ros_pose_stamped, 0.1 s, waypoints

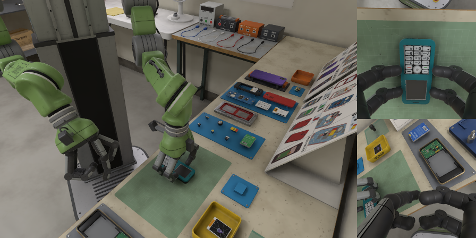R 450 -66 86, 60 26 -76, 0 -94 -33, 0, tips 0 0 147, 18 11 108, -18 11 109, -18 -11 108. L 458 127 9, 1 1 -100, -40 91 1, 42, tips 19 29 130, 18 -28 129, -18 -28 130, -18 28 130. Base. Camera 839 -85 543, -68 38 -63, 48 88 1
right_pose: {position: {x: 0.4499, y: -0.0661, z: 0.0863}, orientation: {x: -0.935, y: 0.052, z: -0.312, w: 0.158}}
right_gripper: {position: 0.0000}
right_thumb: {thumb_x: 0.0003, thumb_y: 0.0000, thumb_z: 0.1468}
right_index: {index_x: 0.0184, index_y: 0.0110, index_z: 0.1084}
right_middle: {middle_x: -0.0184, middle_y: 0.0114, middle_z: 0.1086}
right_ring: {ring_x: -0.0184, ring_y: -0.0110, ring_z: 0.1082}
left_pose: {position: {x: 0.4576, y: 0.1270, z: 0.0091}, orientation: {x: -0.206, y: 0.978, z: 0.004, w: 0.003}}
left_gripper: {position: 0.0416}
left_thumb: {thumb_x: 0.0188, thumb_y: 0.0291, thumb_z: 0.1298}
left_index: {index_x: 0.0184, index_y: -0.0285, index_z: 0.1292}
left_middle: {middle_x: -0.0184, middle_y: -0.0284, middle_z: 0.1295}
left_ring: {ring_x: -0.0184, ring_y: 0.0283, ring_z: 0.1297}
base: {forward: 0.0000, left: 0.0000, turn_left: 0.000}

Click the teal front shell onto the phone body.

right_pose: {position: {x: 0.4515, y: -0.0656, z: 0.0859}, orientation: {x: -0.936, y: 0.052, z: -0.312, w: 0.157}}
right_thumb: {thumb_x: 0.0004, thumb_y: -0.0003, thumb_z: 0.1465}
right_index: {index_x: 0.0184, index_y: 0.0110, index_z: 0.1087}
right_middle: {middle_x: -0.0184, middle_y: 0.0104, middle_z: 0.1088}
right_ring: {ring_x: -0.0184, ring_y: -0.0116, ring_z: 0.1082}
left_pose: {position: {x: 0.4566, y: 0.1253, z: 0.0032}, orientation: {x: -0.211, y: 0.977, z: 0.002, w: 0.001}}
left_gripper: {position: 0.0260}
left_thumb: {thumb_x: 0.0188, thumb_y: 0.0251, thumb_z: 0.1288}
left_index: {index_x: 0.0184, index_y: -0.0225, index_z: 0.1273}
left_middle: {middle_x: -0.0184, middle_y: -0.0224, middle_z: 0.1276}
left_ring: {ring_x: -0.0184, ring_y: 0.0223, ring_z: 0.1277}
base: {forward: -0.0001, left: 0.0007, turn_left: 0.000}
